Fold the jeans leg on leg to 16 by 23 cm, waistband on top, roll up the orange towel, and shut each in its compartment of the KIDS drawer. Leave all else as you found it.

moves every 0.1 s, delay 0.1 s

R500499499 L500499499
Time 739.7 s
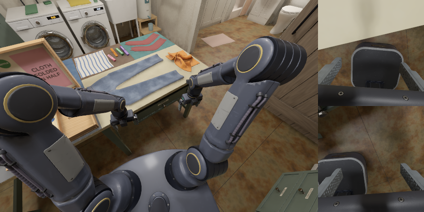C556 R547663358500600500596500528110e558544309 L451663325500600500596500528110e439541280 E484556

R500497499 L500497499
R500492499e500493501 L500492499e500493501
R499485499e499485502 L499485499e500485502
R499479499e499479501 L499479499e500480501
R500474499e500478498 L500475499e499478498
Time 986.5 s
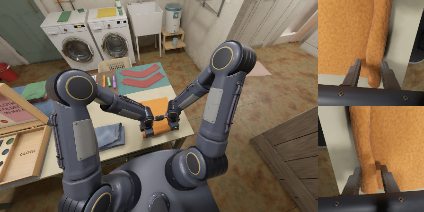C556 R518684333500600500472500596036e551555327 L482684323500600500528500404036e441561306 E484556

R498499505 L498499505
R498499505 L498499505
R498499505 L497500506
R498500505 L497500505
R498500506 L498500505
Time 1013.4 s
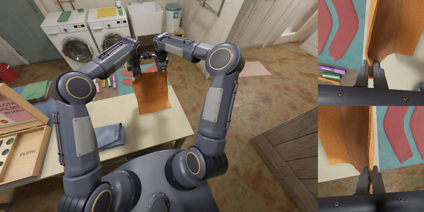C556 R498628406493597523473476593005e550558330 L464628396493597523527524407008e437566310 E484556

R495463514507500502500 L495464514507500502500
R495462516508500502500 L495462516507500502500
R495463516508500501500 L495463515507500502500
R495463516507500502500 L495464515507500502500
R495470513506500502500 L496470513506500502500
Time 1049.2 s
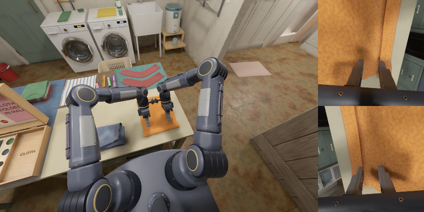C556 R515684347515584447476555580027e552580346 L481684336516584448524445420027e425592321 E484556

R498501505512500504500 L498501504512500504500e502484494
R498501505512500504500 L498501505512500503500
R498501505512500503500 L498501506512500503500
R498501504511501503500 L498501505511500503500
R498500503508500502500 L498500503509500503500
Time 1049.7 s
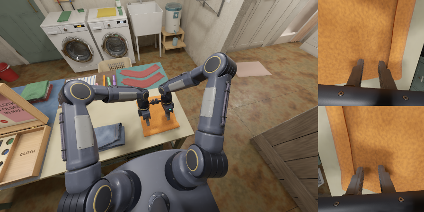C556 R514684350509594467473534590027e554572341 L480684340510594468526466410027e426583318 E484556

R499499502505500502500 L499500501505500502500
hold
R500500499
hold
hold
R502494498503500500503 L499494498503500500503
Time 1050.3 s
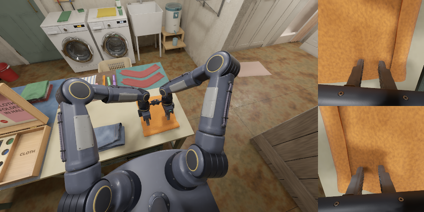C556 R514685351507596473473528592027e555570339 L479684340508596473527472408027e427580316 E484556

R504489497505500500500e507489491 L498489495505500501500
R507486494508500501500 L497486491507500502500
R509487492509500502500 L497488488509500503500
R512490490510500502500 L497491485511500503500
R514494489511500503500 L496494482511500503500
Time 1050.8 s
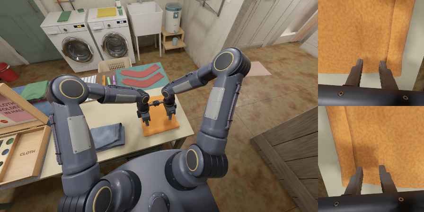C556 R517680349505598483473517595030e558563333 L478680337505598483528483405030e427571312 E484556

R515497486511500503500 L495496480511500503500
R516497484511500503500 L495497478511500503500
R515497483511499503500 L496498477511500503500
R515498483511500503500 L497499478510500503500
R512502485510500503500 L498501480509500503500
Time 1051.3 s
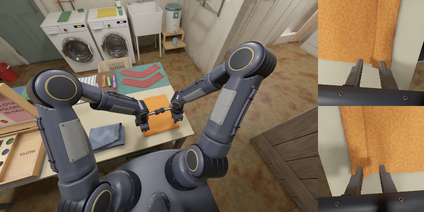C556 R525678342500600504472496596030e561553321 L476678327499600504528504404030e434558302 E484556

R509504487509500502500 L499504483509500503500
R508505489508500501500 L500505486508500503500
R506506490506500502500 L501506488506500502500
R503505493504500502500e502504506 L500505492504500501500
Re500502504
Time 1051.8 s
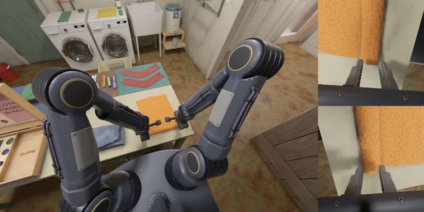C556 R530680336495598519472481594030e558549318 L476680319495598519527520406030e450551295 E484556

Le498501502
hold
R499499499
hold
R499501499 L500501499
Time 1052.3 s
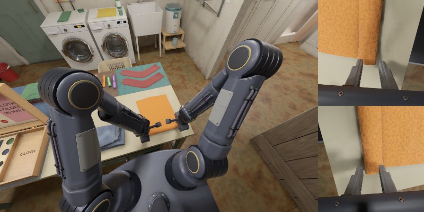C556 R530681335495598521473479594030e558550319 L476681319494598520527521406030e452551295 E484556

R499504499 L500503499
R500507500 L500507500
R500509500 L500509500
R499509500 L500509500
R499507500 L499507500
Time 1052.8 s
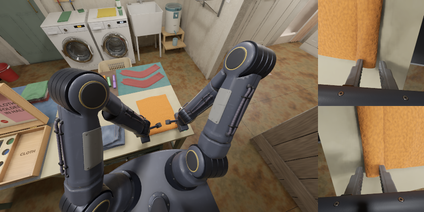C556 R530684335495598520473479594030e560553322 L476684319494598520527521406030e455553296 E484556

R499504500 L499504499
R500501499500500500500
L500500499
hold
hold
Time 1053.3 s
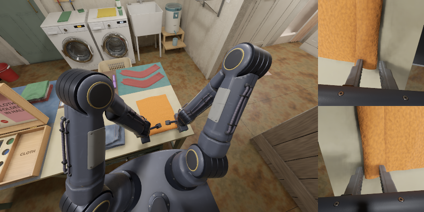C556 R530686336494598520473479594030e560555325 L476686319494598520527521406030e457554298 E484556

R499500499 L499500499
R499501499 L499501499
R499501500
R500501500 L500501500
R500502499 L499502500
R499502499
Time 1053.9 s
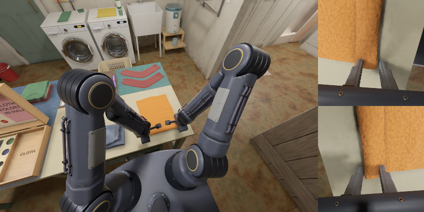C556 R530687336494598520473479594030e561556326 L476687319494598520527521406030e458555298 E484556

R499501499 L500501499
R499501499 L500502499
hold
hold
hold
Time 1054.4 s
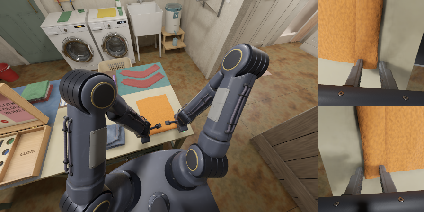C556 R530687336495598520472479594030e561557327 L476687319494598520527521406030e458555298 E484556

R499501499500500500497 L499502499500500500497
hold
L500501499
R499500499500500500496 L500501499500500500496
hold
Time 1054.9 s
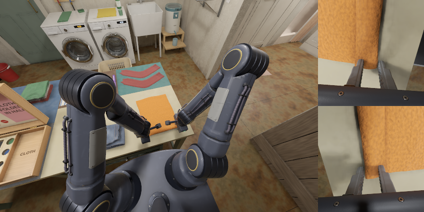C556 R530687336495598520472479594026e560557327 L476687319494598520527521406026e458555299 E484556

R500500499500500500497 L499500499500500500497
R500501499
R500501499500500500497 L500500499500500500497
L500501499
R499500499500500500497 L500501499500500500497
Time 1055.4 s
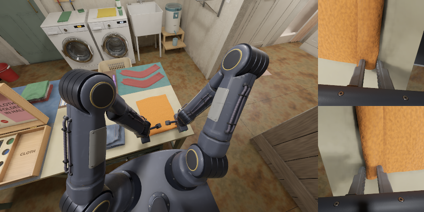C556 R530687336494598520472479594021e561557327 L476687319494598520527521406021e458555299 E484556

L500501499
R499501500500500500497 L500502499500500500497
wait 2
R500501499
hold
L500501498
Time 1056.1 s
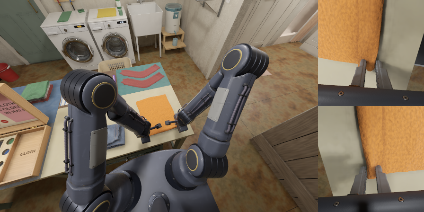C556 R530687336494598520472479594017e561557327 L476687320494598520527521406017e459555299 E484556

hold
hold
R500501498
L500502498
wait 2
R501501498 L500501497
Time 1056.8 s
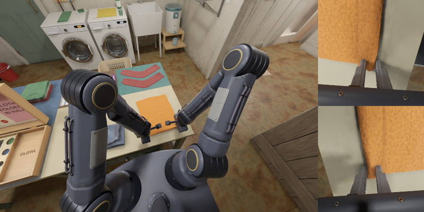C556 R530687336494598520472479594017e561557327 L476687319494598520527521406017e459555298 E484556

hold
L500502497
R500502498500500500497
R500501498500500500496
R501501497500500499508
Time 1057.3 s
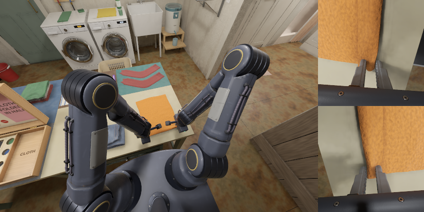C556 R530687335494598520472479594017e562557327 L476687319494598521527521406017e459555298 E484556

hold
hold
R500501499499501500500
hold
hold
